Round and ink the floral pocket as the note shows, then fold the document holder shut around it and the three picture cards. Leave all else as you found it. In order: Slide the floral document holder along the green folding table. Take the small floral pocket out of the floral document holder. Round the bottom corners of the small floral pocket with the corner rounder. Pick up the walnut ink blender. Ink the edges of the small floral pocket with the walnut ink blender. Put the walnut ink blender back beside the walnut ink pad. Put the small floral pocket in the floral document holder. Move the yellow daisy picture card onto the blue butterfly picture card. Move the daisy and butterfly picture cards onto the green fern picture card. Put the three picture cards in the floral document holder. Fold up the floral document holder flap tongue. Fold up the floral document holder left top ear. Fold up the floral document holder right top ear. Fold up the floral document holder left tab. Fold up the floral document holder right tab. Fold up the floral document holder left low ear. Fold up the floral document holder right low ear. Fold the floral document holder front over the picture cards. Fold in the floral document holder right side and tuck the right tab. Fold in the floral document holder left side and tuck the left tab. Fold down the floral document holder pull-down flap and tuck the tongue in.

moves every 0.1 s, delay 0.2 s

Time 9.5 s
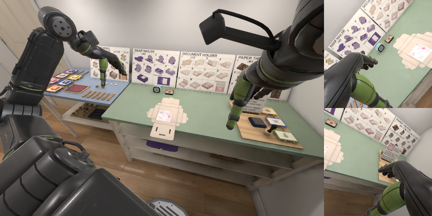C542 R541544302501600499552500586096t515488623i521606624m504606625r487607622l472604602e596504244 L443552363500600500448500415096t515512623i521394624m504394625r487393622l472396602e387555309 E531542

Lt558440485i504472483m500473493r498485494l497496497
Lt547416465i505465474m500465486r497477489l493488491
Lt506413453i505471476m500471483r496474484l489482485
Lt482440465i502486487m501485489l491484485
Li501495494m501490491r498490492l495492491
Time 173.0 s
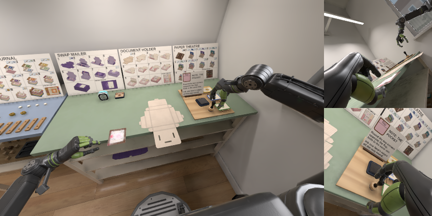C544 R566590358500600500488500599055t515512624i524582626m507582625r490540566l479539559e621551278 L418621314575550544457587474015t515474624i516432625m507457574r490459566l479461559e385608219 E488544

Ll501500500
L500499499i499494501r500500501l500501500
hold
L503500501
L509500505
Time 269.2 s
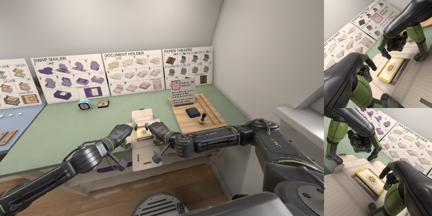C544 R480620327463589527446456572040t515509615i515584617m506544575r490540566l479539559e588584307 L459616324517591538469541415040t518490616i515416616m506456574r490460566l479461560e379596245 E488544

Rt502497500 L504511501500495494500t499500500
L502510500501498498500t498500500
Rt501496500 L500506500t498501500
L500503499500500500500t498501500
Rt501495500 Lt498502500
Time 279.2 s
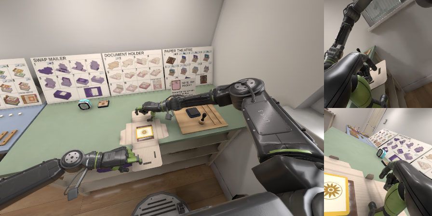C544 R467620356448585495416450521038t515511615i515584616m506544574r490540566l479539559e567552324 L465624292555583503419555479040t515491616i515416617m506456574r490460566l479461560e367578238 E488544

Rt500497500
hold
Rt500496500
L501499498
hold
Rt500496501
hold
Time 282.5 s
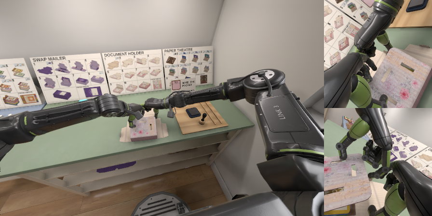C544 R477611356460591508413459528042t514507615i515585616m506544574r490540566l479539559e577540319 L463610343498600494464494407040t514490616i515416617m506456574r490460566l479461560e389555284 E488544

R541507484508511486500 L496521506481492504500i499500499e524502517
R531514486506508489500 L496516504482494499500t500500499e517507511
R515522491504505493500 L497510502485495493500e507508504
R503521495 L497505501488494489500e501509500
R499510497 L497503500488494489500e500511498
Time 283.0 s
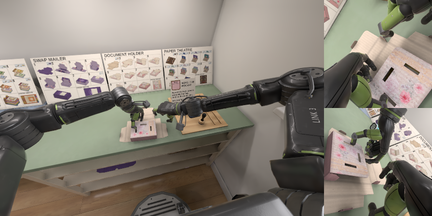C544 R496616350483595526412473539040t515509615i515585616m506544574r490540566l479539559e590540312 L461619345500592462476463410039t515490615i515416616m506456574r490460566l479461560e398557291 E488544

R500501499 L497503500491495491500
R500500499 Li500499501
hold
Lt500500501
Li500497502
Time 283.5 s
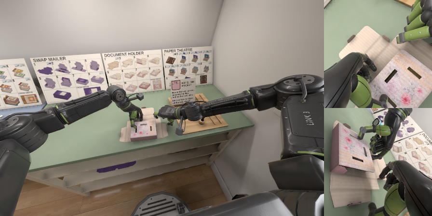C544 R496619350483595526412474539040t515509615i515585616m506544574r490540566l479539559e591543313 L462620346514586452477455413039t515490615i515418616m506456574r490460566l479461560e398561291 E488544

hold
Li500496501
R499499499 Li500495501
R498499498 Lt501500500
Li500494501
hold
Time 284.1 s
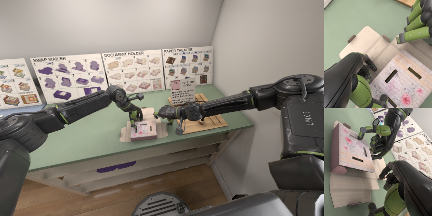C544 R496619350483595526412474539040t515509615i515585616m506544574r490540566l479539559e590543313 L462619346514587452477456413039t515490616i515418616m506456574r490460566l479461560e398561291 E488544

hold
R501502501500501500500 Li500494501
R503504503500503500500 L500503497i499493501
R503505503500504500500 Lt499500500
R503505502500504500500
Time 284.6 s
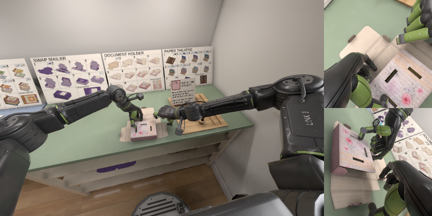C544 R496620350484595526412474540040t515509615i515585616m506544574r490540566l479539559e591544313 L462619346514587452477456413039t516491616i516417616m506456574r490460566l479461560e398561291 E488544

R502503502 Li499492501
hold
hold
hold
R499500499 Li500492501
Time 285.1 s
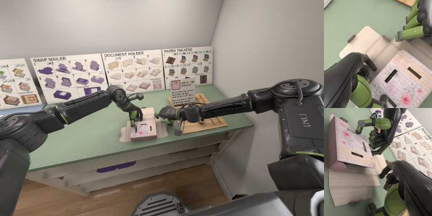C544 R497622351485595527414474544040t515509615i515585616m506544574r490540566l479539559e591546313 L462619346514587452477456413039t515491616i515417616m506456574r490460566l479461560e398561291 E488544

R499501499 Li500491501
Rt501501500 L500504497
Lt499500499
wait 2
Rt501499501 Li500491501
R499501499
R497501499 Li499490501
R495501499 Lt500500501
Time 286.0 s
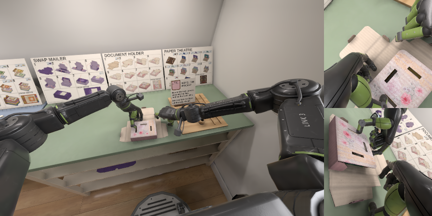C544 R497622351485595527414474544039t515510615i515585616m506544574r490540566l479539559e591546313 L462619346514587452477456413040t514491615i515417616m506456574r490460566l479461560e398561291 E488544

R494501499
R494501499 Lt501500501i500490501
R494501499t503500501
hold
R498501499 L500504498i500489501
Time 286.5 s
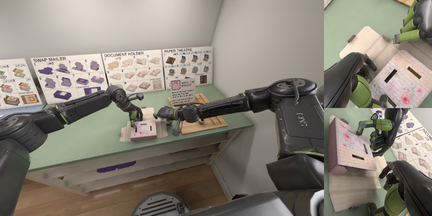C544 R495622351485595527414474544040t514509615i515585616m506544574r490540566l479539559e589546315 L462619346514587452477456413040t515491616i515416616m506456574r490460566l479461560e398561291 E488544

Rt503500500
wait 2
R498500499 L500503498
Rt504500500
Lt500499499
hold
R497500498 Li500488501
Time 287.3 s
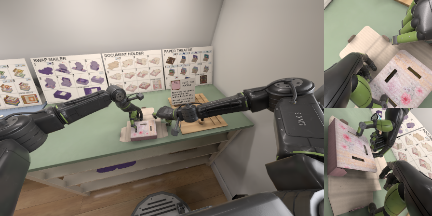C544 R494622351486595527414475544040t515509615i515585616m506544574r490540566l479539559e588546315 L461619346514587452477456413040t515491616i515416616m506456574r490460566l479461560e398561291 E488544

Li499488501
R498499498
R499497498500498501500t504501500
R500494498501496502500
R500492498501496504500
R499492497501495504500t502502500 Lt499500501i500488501
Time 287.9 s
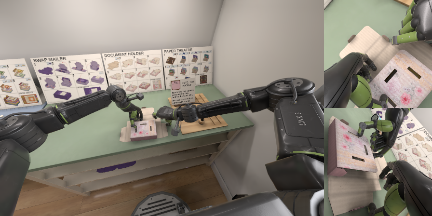C544 R494622351485595527413474542041t516508616i515585616m506544574r490540566l479539559e589546314 L462619346514587452477456413039t515490615i515416616m506456574r490460566l479461560e398561291 E488544

R498492497500494504500 Lt499501501
R497491497500493505500t502502499
R496492497500492506500t501502499
R494492497501491506500
R493493497501491506500
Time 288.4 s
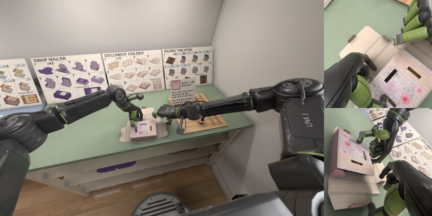C544 R493618350474593525411467532041t516508616i515585616m506544574r490540566l479539559e592546312 L461619346514587452478456413040t515491616i515416617m506456574r490460566l479461560e398561291 E488544

R492494497500491506500t501503499
R492496496499491507500
R493497496499490507500t499500500
R494498497500488508500
R493498497500488508500t499499500
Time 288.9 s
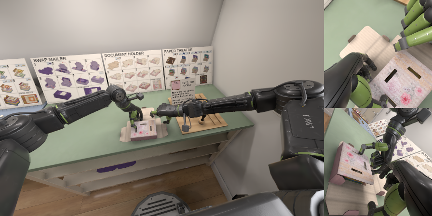C544 R490615348460589519412456517038t517511615i515585616m506544574r490540566l479539559e593548312 L462619346514587452477456413040t515491616i515416617m506456574r490460566l479461560e398561291 E488544

R496499497499493505500t499499500 Lt500499499
Li499489500
hold
hold
R506500502501507496500 Lt501500500
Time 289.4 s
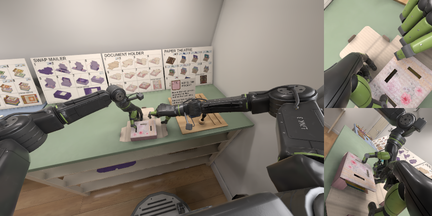C544 R487614347450586513414449506040t515509615i515585616m506544574r490540566l479539559e592551313 L462619346514587452477456413040t515491615i515415616m506456574r490460566l479461560e398561291 E488544

R513501505501513491500
R516503506501516489500
R514505505500517489500
R511509504500516490500 Lt500500501
R507510504500514491500
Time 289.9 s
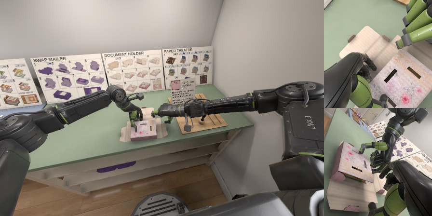C544 R494616349467591523411461525040t515509615i515585616m506544574r490540566l479539559e594546311 L462619346514587452477456413040t515491615i515415616m506456574r490460566l479461560e398561291 E488544

R501509502500509493500
R495504500500504496500
R493501498500502499500
R493499498
R496499499500500500500 Li500489501
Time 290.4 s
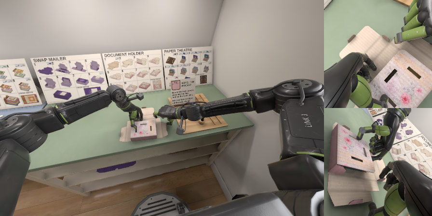C544 R494620351479594527412470538040t515509615i515585616m506544574r490540566l479539559e591547313 L462619346514586452477456413040t515491616i515415616m506456574r490460566l479461560e398561291 E488544

hold
Lt499499500
hold
R499499499
R498497499500498501500
R498495498500497502500 Lt500500499
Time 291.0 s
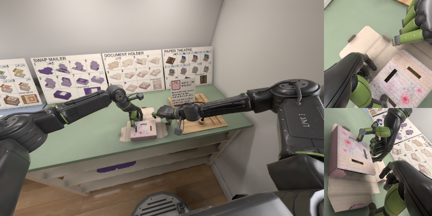C544 R494620351480594527412470538040t515509615i515585616m506544574r490540566l479539559e591547313 L462619346514587452477456413040t515490616i515415616m506456574r490460566l479461560e398561291 E488544

R498494498500495503500t501501500
R497493497501494504500
R496493497501493505500 Li500490501
R495494497500492506500
R495495497500492506500
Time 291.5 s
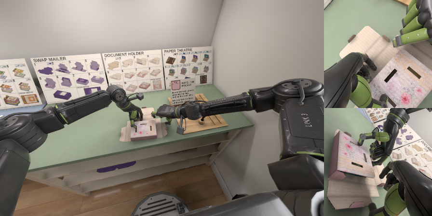C544 R492617350473593526411466531040t514509615i515585616m506544574r490540566l479539559e592546312 L462619346514587452477456413040t515491615i515415616m506456574r490460566l479461560e398561291 E488544

R494495497500491506500t502502500
R493496497500491506500
R493497497499490507500
R493498497499489507500
R493499496499489507500
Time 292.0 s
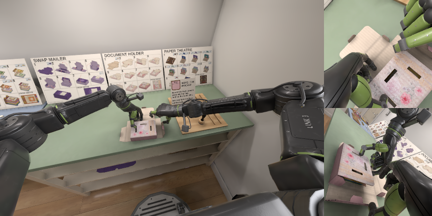C544 R489615348459589520412456516039t515510615i515585616m506544574r490540566l479539559e592548312 L461619346514587452478456413040t515491615i515416616m506456574r490460566l479461560e398561291 E488544

R495500497500493505500t501500501 Lt499500501
hold
Rt500499500 Li499490501
hold
hold
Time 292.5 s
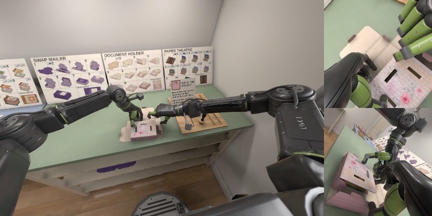C544 R486614347450586513414449505039t516510616i515585616m506544574r490540566l479539559e591551313 L462619346514587452477456413040t515491616i515416616m506456574r490460566l479461560e398561291 E488544

Rt499500500 Lt501500500
hold
hold
R507500500499499501500
R518502502499497502500 Li499490500
R520507503500497502500
